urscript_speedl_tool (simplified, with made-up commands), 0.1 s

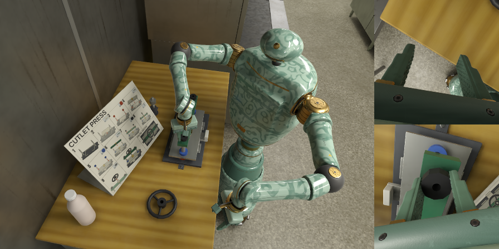R 11 927 720, 0 100 -1, -96 0 -29, 35. L 144 932 339, -34 94 -7, -18 1 98, 58. Base. Camera 2051, 2 76 65, 100 -3 0

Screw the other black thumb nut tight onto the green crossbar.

right: speedl(in_tool([0.000, 0.000, 0.000, -0.02, 0.01, 1.99]), a=5)
right: rq_move(194)
left: speedl(in_tool([0.000, 0.000, 0.000, 0.00, 0.00, 0.00]), a=5)
left: rq_move(120)
set_base([0.000, 0.000, 0.00])
